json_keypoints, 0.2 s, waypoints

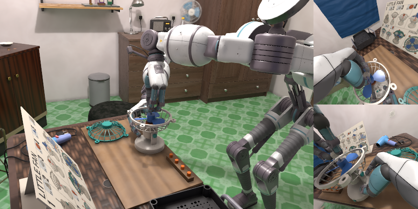R 803 -44 774, 3 84 -55, 100 -4 -1, 27, tips 21 25 153, 22 91 155, 9 54 92. L 804 4 915, 8 -6 -99, -10 -99 5, 17, tips 22 -39 153, 34 -76 154, 9 -77 154. Base. Camera 1246 836 1338, -45 -80 -40, -88 47 5
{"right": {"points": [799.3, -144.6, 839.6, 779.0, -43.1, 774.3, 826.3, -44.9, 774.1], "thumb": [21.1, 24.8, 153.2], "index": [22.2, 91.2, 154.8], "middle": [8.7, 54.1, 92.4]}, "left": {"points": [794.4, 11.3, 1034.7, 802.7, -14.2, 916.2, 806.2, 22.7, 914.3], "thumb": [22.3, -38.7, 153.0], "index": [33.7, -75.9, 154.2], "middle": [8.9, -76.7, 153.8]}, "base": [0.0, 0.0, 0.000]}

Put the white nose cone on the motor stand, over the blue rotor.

{"right": {"points": [798.3, -143.5, 833.7, 777.9, -42.0, 768.4, 825.4, -43.8, 768.2], "thumb": [21.3, 24.5, 153.2], "index": [22.2, 90.9, 154.7], "middle": [8.7, 54.2, 92.3]}, "left": {"points": [801.9, 1.2, 1028.8, 802.9, -10.9, 908.9, 805.0, 11.3, 908.8], "thumb": [22.2, -43.6, 151.8], "index": [33.3, -73.4, 153.5], "middle": [8.8, -75.6, 153.7]}, "base": [0.4, 0.3, 0.000]}
